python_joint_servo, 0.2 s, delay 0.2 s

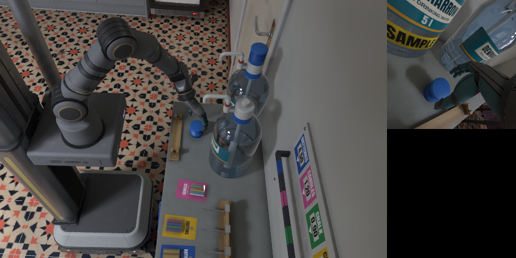R joints -12 34 20 114 -70 51 132, 459 111 81, 0 0 -100, 66 -75 0, 73, tips 13 -4 104, 20 82 105, 5 82 105. Torso joints 524. Base. Camera 407 -597 1010, 3 58 -81, 100 1 5
arm.servo_j([-0.208, 0.588, 0.345, 1.995, -1.224, 0.883, 2.309])
arm.gripper.move(0.073)
arm.move_thumb(0.013, -0.004, 0.104)
arm.move_index(0.020, 0.082, 0.105)
arm.move_middle(0.005, 0.082, 0.105)
torso.move(0.524)
base.move(0.000, 0.000, 0.000)

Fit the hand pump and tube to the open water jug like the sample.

arm.servo_j([-0.215, 0.611, 0.334, 1.991, -1.244, 0.873, 2.333])
arm.move_thumb(0.012, -0.004, 0.104)
